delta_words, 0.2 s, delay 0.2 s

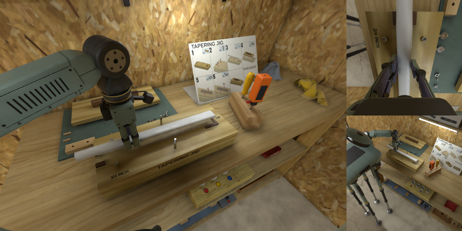R -132 352 301, 0 100 0, -43 0 90, 31. Base. Camera 477, 0 66 75, 100 0 0

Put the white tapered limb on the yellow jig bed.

R down 17 away 1 tipaway 0 close 31 B500500500
